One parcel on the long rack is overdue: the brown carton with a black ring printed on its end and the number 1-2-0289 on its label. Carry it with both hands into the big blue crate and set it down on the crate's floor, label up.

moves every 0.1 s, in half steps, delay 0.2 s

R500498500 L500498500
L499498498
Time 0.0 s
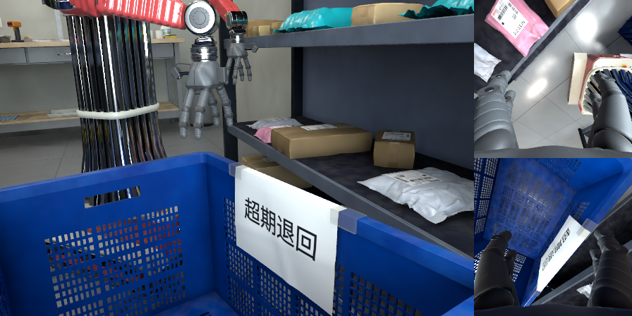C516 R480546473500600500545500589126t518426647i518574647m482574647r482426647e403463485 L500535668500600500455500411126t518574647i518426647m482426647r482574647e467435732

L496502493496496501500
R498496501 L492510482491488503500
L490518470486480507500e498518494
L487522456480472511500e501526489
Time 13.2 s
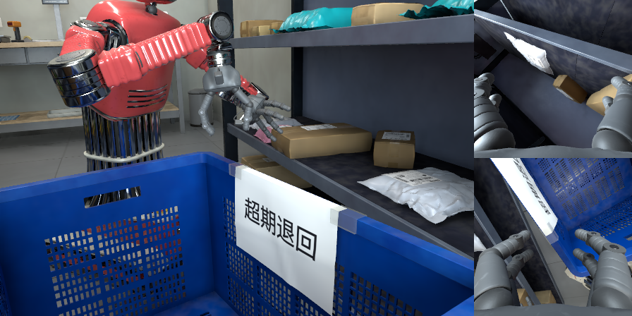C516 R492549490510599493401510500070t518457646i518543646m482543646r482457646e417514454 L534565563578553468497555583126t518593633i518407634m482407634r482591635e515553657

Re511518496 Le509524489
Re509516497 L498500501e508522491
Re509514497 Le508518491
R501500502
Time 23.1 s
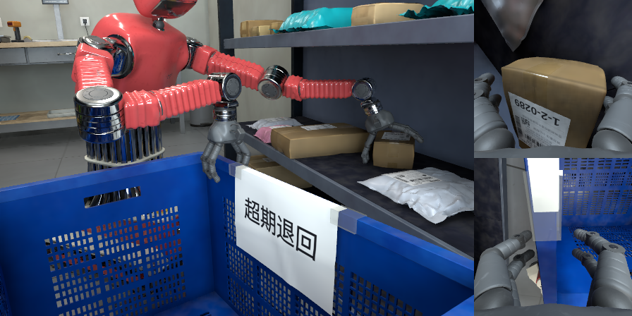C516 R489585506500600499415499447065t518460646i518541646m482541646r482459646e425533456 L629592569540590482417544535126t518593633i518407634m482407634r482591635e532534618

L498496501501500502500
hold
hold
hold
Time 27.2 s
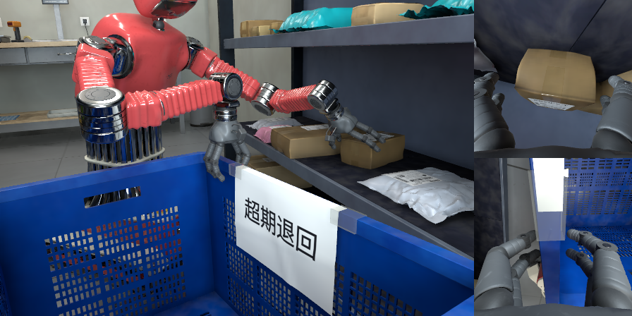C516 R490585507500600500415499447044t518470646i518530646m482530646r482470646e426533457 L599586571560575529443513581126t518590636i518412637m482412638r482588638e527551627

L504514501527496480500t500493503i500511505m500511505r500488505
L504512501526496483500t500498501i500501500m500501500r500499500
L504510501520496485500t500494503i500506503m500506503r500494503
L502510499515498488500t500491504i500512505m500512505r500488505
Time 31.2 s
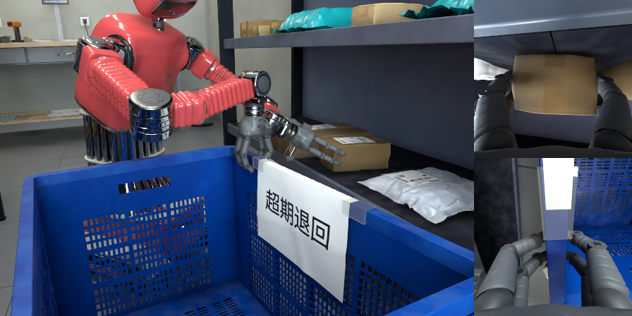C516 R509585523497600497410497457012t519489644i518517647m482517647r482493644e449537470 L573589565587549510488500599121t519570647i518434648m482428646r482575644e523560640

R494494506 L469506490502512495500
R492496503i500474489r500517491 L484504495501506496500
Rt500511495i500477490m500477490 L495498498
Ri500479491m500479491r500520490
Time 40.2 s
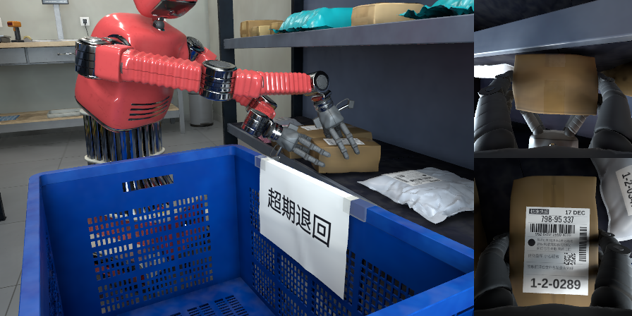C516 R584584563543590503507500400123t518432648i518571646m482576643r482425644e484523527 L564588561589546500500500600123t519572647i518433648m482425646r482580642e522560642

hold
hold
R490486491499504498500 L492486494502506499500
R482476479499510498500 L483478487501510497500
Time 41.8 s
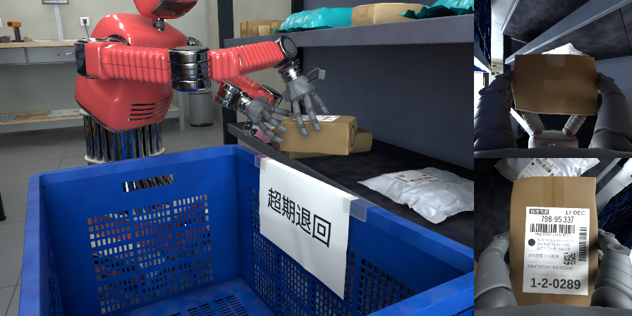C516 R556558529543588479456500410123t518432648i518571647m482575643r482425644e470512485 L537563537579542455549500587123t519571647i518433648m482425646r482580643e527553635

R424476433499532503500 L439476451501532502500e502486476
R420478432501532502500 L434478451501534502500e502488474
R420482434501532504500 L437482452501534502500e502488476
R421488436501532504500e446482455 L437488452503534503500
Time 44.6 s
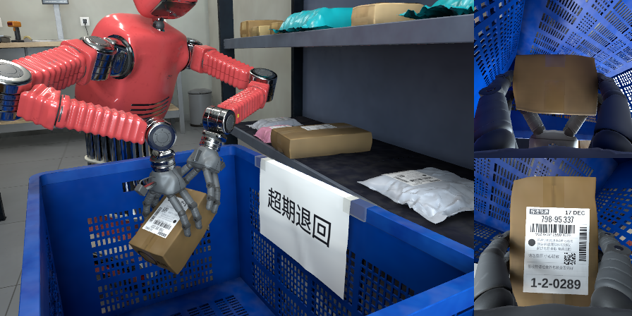C516 R453611482505599510419499559123t518432648i518571646m482576643r482426644e379518450 L464603498465586464577505437123t518572647i518433648m482426646r482580643e519534593

R514592546518528483500e523542505 L521576531519528481500e470512474
R518590545517526481500 L523574530517528481500e467514473
R521590543516526480500 L524574528517528481500e464520474
R521590542515526482500 L524574526516528480500e459524474
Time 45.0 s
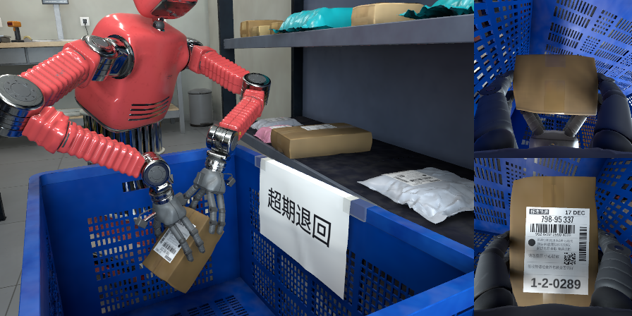C516 R456632492520596520433498575123t518432648i518571646m482576643r482426644e382527451 L469620504470594483563506423123t518572647i518433648m482426646r482580642e513538588

R521580537513524483500r500514505 L521568524512526481500e461522478
R519564530509520484500 L517554519509522484500
R515548525506516487500 L514542516508516487500
R510534518506512492500 L510530511507512489500i501508502m500506502
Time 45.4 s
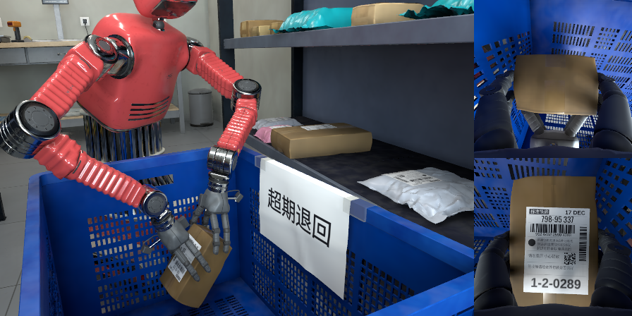C516 R460648500535590525446498584123t518432648i518571646m482576643r482426644e386540455 L474635509479598496550508414123t518572647i518434649m482426646r482580642e505542583

R505516509 L507512508
R503504501501502497500 L503502503
Li501508502m500503501
hold
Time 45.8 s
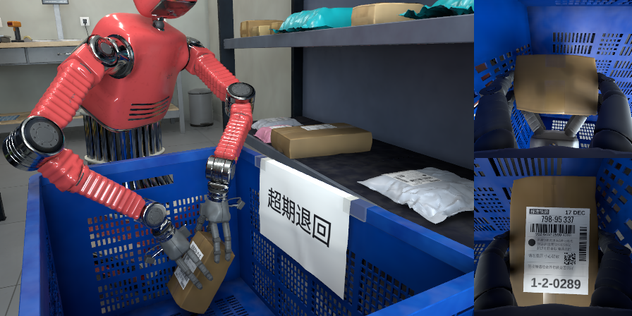C516 R462657504543587525454497589123t518432648i518571646m482576643r482426644e385549459 L476642511485599502542509410123t518572647i518434649m482428647r482580642e500545581

Rt500508502i500482505m500488504r500516505 L501496504t500496501i500506501m500502500r500497501
R502506499t500509502i500480505m500486505r500517506 L501496504499500498500t500499500i500502500m500501500r500499500
R502514499 L503494501t500500501i500499500m500499500r500501500
R502520499i500479505r500517506 L499472498t500500501
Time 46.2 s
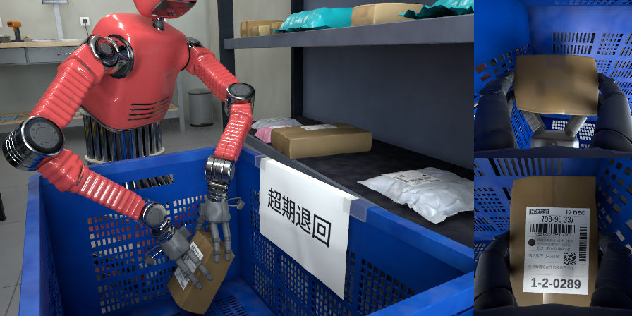C516 R462657504543587525454498589122t518432648i518571646m482576643r482426644e385549460 L476642511485599502542508410123t518573646i518434648m482429647r482580642e500545581

R503518501 L494444494t500500501i500498500m500498500r500502499
R501520502 L491412486500500500500t500501499i500498500m500498500e527450493
R498520501 L490382482499502504500t500506497i500491497m500493497r500506496e533436491
R478514486 L491364480499502509500t500508495i500488494m500491495r500509494e533432497
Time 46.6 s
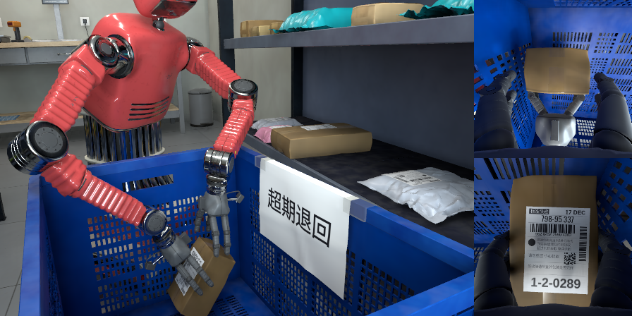C516 R462662503543587524454498589122t519433648i518571646m482575643r482426644e386552461 L475637510486599502542508410125t518574647i518433648m482428646r482581642e502542581

R457512473t500508502i500480505m500484505r500520506 L491356480500502513500i500489494m500492496r500507495e532434500
R433512458 L492354484498504520500i500492496r500503498e532440506
R419510448e457472492 L494356489498506524500e532450514
R421504449i500481504 L500366500496506531500r500498501e534464524
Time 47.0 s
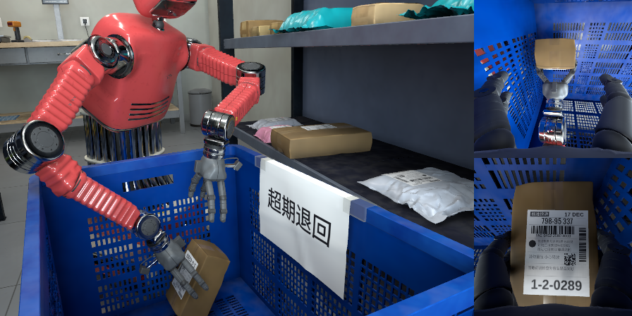C516 R457663501544586525454498589121t518433648i518570647m482576643r482427645e384551461 L473605506479598501540510409126t518581642i518421643m482419642r482589637e509528580

R439502464500500506500i500482504 L499384511495506535500r500498502e534480533
R500496500500500500500m500485505 L499528498501498491500r500497502e490508491
Lr500497502
Rm500486505 Lr500497502
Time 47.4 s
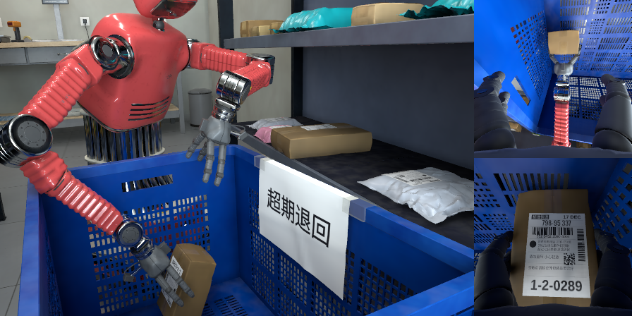C516 R450664495545586524454499589121t518432648i518570647m482575643r482427645e378548460 L473581506460592499535514407126t518582642i518418642m482418642r482588638e517520585

Lr500497502
Rt500509502 Lr500497503
R503498501501500502500 L500496500r500497502
R508498504498500507500 L504486501499502504500
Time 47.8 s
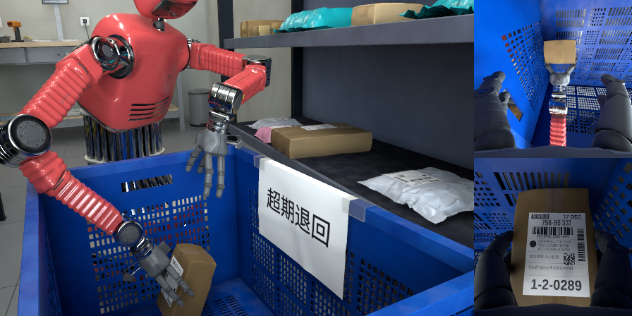C516 R450664495545586525453499589121t518432648i518570647m482574643r482427645e378547460 L472590505469595500537512408126t518582642i518418642m482418642r482584640e514521582

R515496507494500513500 L511472501498504511500
R523498511490502520500 L518458502496506520500
R531498515486502528500 L522442507495508527500
R536502517486500532500 L526434514492510532500
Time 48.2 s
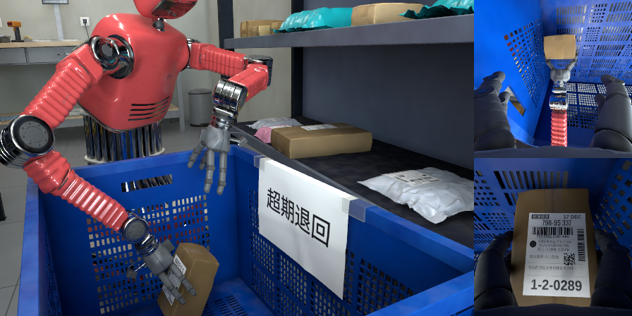C516 R451663496540589522453499588121t518432648i518570647m482575643r482427645e379548460 L474586505464593500535513407126t518582642i518418642m482418642r482582642e515521583

R538504519484500533500 L522436522490510533500e530504538
R538510519484500533500m500485505r500517505 L517442530490508531500
R537514517486500532500 L510448541490506527500
R535518515489500529500 L500460555490504520500
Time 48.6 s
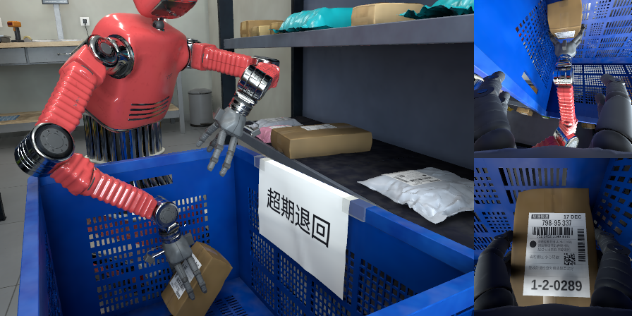C516 R459663500520597511454500589122t518433648i518570647m482575643r482428645e389553462 L478573509443582497525514404126t518582642i518418642m482418642r482582642e521522590

R532522514489500525500 L493468566489502517500
R530524513492502520500 L485480579491502511500e537520582
R528528514493502517500 L480488589492500509500e535516589
R523530511495500516500r500515505 L473494594493500504500e530518593
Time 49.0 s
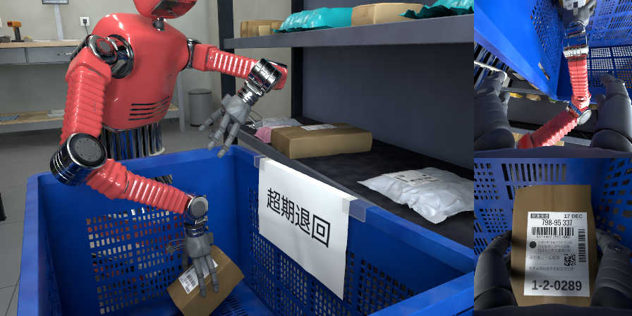C516 R467665504501600501454500589122t519433648i518571647m482575643r482429645e405561467 L477565521432573492521509403126t518582642i518418642m482418642r482582642e529526604

R521532512494500515500 L473496600492500503500e526518599
R518532511494500513500t499509503m500488505 L474496604494500502500e518514602
R523520511495500510500t499510503m501491504r501511504 L476492603495500504500e512508602
R520516510494500508500 L479490598495500504500e506506597
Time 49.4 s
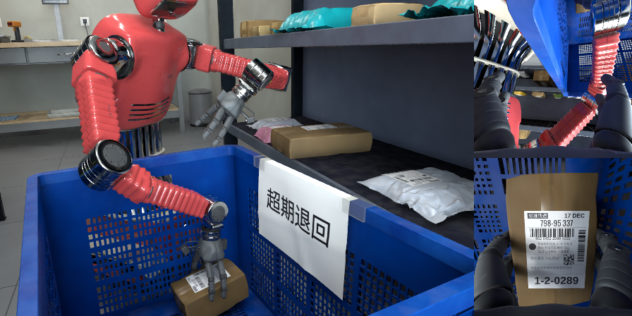C516 R472672507489599496454498589122t519432647i518570647m482571645r482431646e417567474 L472564542430571488521504402126t518582642i518418642m482418642r482582642e536530625

R516514509496500508500 L482488589496500506500e502506590
R511512507498500507500 L485484579496502506500e496504582
R508514506498500505500 L490484563496502506500e495502565
R508516506t500509502m500487503r500516503 L495488542498502505500e495500546
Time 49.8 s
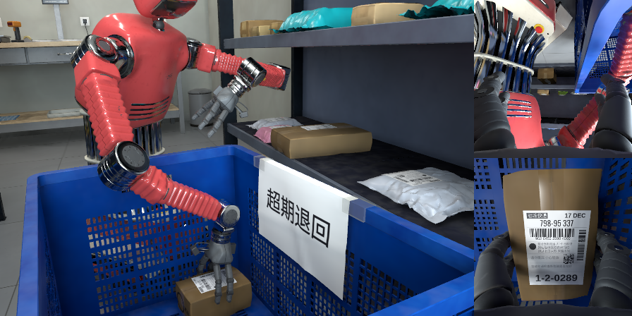C516 R475675508482598492454499589122t518432648i518570647m482572645r482431647e426570482 L468562561429568484522501402126t518582642i518418642m482418642r482582642e537531646

R506518506501498502500 L500492523
L499494511
hold
hold
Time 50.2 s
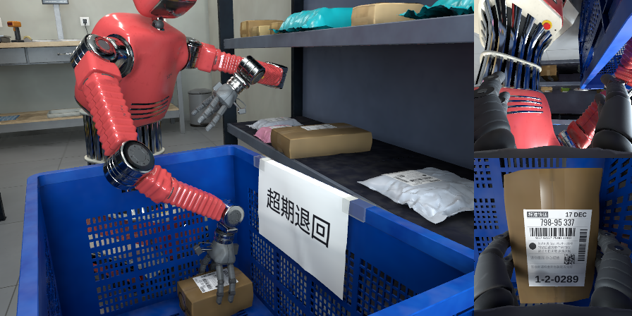C516 R476676509479597491454499589122t519432648i518571646m482572645r482432647e429570484 L467559571427566483521499402126t518582642i518418642m482418642r482582642e536531657

hold
hold
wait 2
L501498497
hold
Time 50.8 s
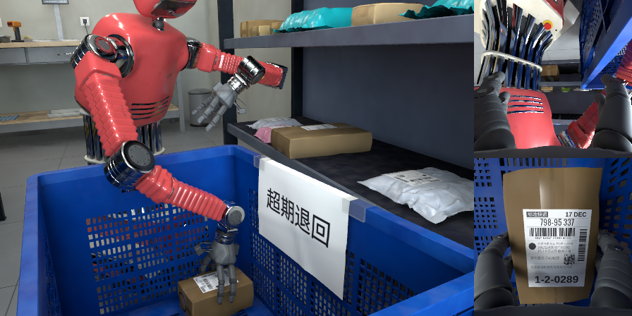C516 R477676509479597491454498589122t519432647i518570647m482571645r482432646e429570484 L467559571426566484521499402126t518582642i518418642m482418642r482582642e536531658

hold
R499508503t500508502i500483504m500489504r500513504
R501504502t500503501i500492502m500495502r500506502
R501504502t500499500i500500501m500500501r500500501
Ri500501500m500501500r500500501
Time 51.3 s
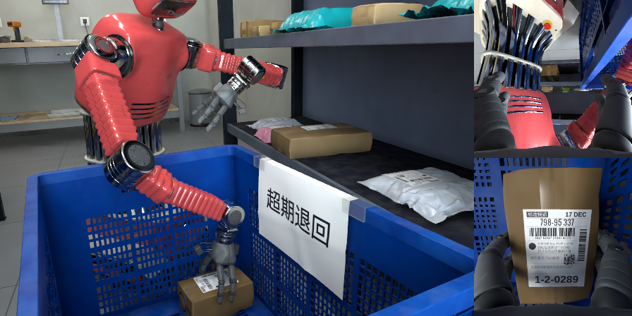C516 R477676509479597491454498589122t519432647i518570647m482571645r482432646e429570484 L467560571426566484521499402126t518582642i518418642m482418642r482582642e536531658

Rr500500501
Rt500500501i500499501m500499501r500501501
R498502501t500499501i500500501m500499501r500501501
Rt500495499i500503499m500503501r500497500
Rt500491496i500506497m500505499r500493498
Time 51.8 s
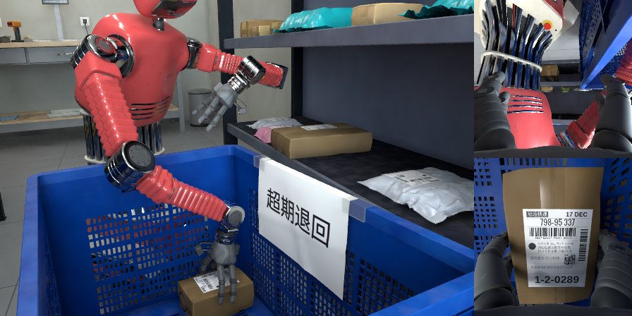C516 R477676509479597491454498589126t519429647i518574645m482576643r482427646e429570484 L467559571426566484521499402126t518582642i518418642m482418642r482582642e536531657

Rt499491495i500506497m500504500r500493498
Rt499495497m500501500r500495498
Rt499500500i500501500m500499501r500498499
Rt500502501i500498501m500497502r500501500
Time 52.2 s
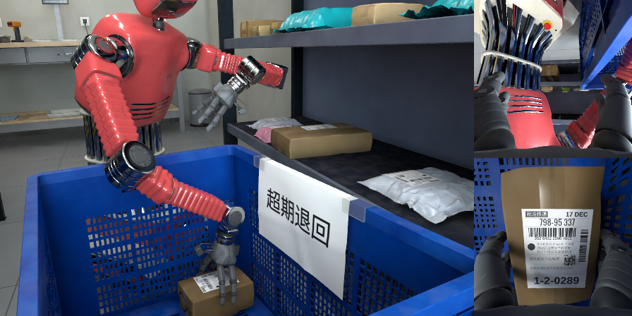C516 R477676509479597491454498589126t519421644i518579643m482582643r482420644e429571485 L467560571426566484521499402126t518582642i518418642m482418642r482582642e536531658

R500496500m500496502r500502501
R499484503m500496502r500502501
R499468503t500501501i500498501m500493503r500503501
R497448497m500497501r500503501
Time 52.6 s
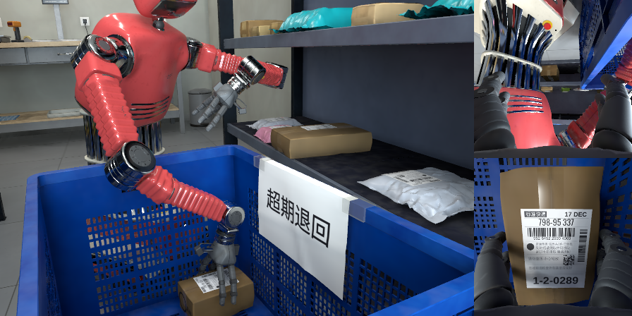C516 R477676509479597491454498589126t518421644i518579644m482581644r482419643e429571485 L467559571426566484521499402126t518582642i518418642m482418642r482582642e536531658

R495434491499498498500m500495502r500505502e490470459
R497430492501488491500t500504501i500496502m500493501r500507502
R501430497505474484500t500507502i500493502m500490501r500510502
R504420499506460475500t500510502i500490502m500489500r500510501
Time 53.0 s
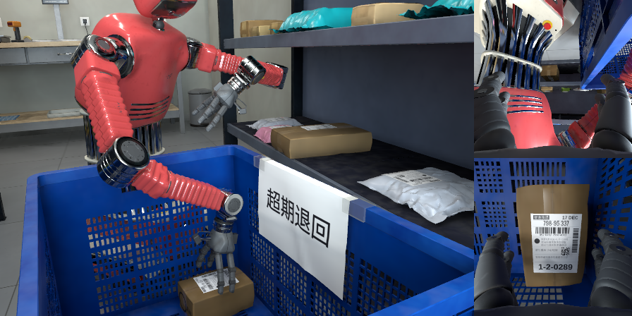C516 R476665508481598490452500588126t518422645i518578644m482575646r482423645e427566478 L467560571426566484521499402126t518582642i518418642m482418642r482582642e536531658

R506404498507452470500t500510501i500490501m500490500r500510500
R504396499508448468500i500490500m500490500r500510500
R503394497510446467500t500507500i500490500m500489500r500510500e442432442
R503396497510448467500t500508500i500490500m500488500r500511500e440430449
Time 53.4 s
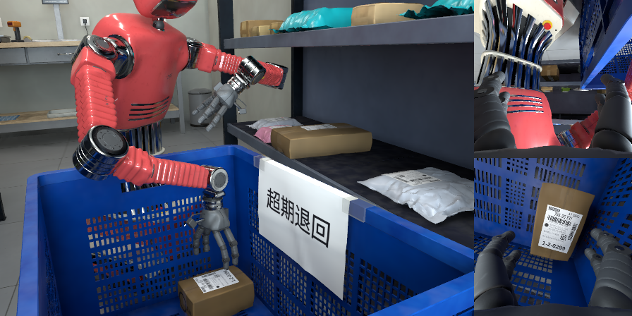C516 R478646508503600492428508569117t518433647i518567647m482562647r482436646e419557467 L467560571426566484521499402126t518582642i518418642m482418642r482582642e536531657

R505392496510448467500t500508500i500489500m500488500r500511500e434428455
R505392496510448469500t500508500i500489500m500489500r500512500e434428463
R507392496510448469500t500508500i500488500m500489500r500512500e435426470
R508392497510448469500t500508500i500488500m500495500r500511500
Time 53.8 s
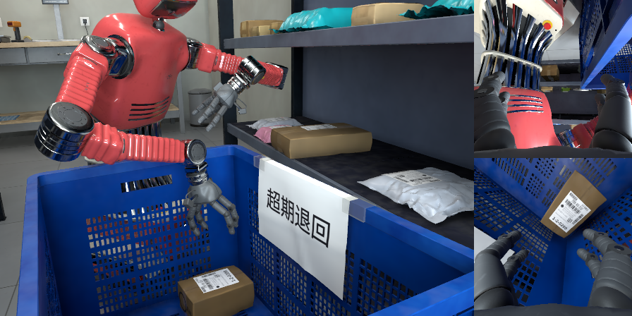C516 R480623507529596506411525538095t518443647i518554647m482548647r482449646e405542455 L467559571426566484521499402126t518582642i518418642m482418642r482582642e536531657

R511396501512452473500t500508500i500489500m500495500r500505500
R516394505509452478500t500509500i500495500m500497500r500504500
R523396511506454481500t500509500i500496500m500497500
R531400523501458491500t500499500i500497500m500497500r500504500
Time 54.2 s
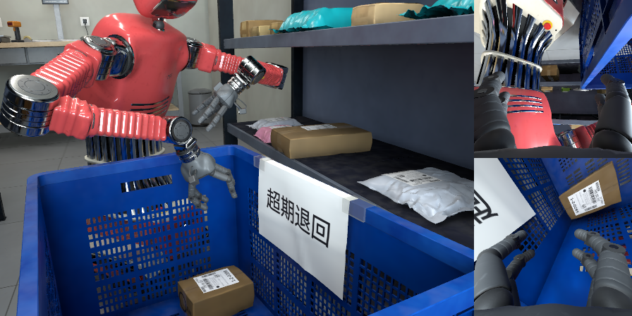C516 R482600508542587527410542506072t518453647i518541647m482541647r482460646e392527450 L467560571426566484521499402126t518582642i518418642m482418642r482582642e536531657

R540406535494462502500t500505500i500487499m500488499r500512499e570474493
R550420548482468515500t500502500i500499500m500499500r500501500e622480498
R558430558471474525500t500505500m500502500e668480514
R555452561464482531500e684476536
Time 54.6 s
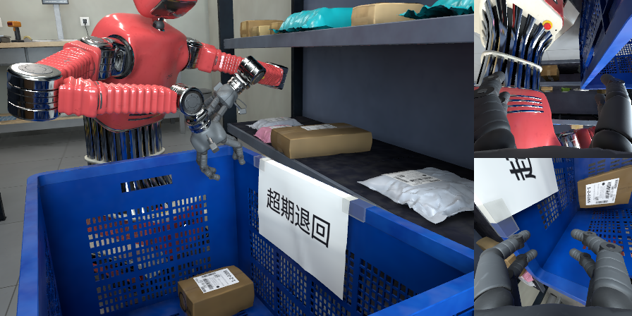C516 R490579514535586537414545478059t518458647i518534646m482534646r482466646e396519448 L467560571426566484521499402126t518582642i518418642m482418642r482582642e536531657

R552464558462490532500e681466558
R546474554462494530500e664462571
R539484546464496525500r500499500
R526506531474498517500
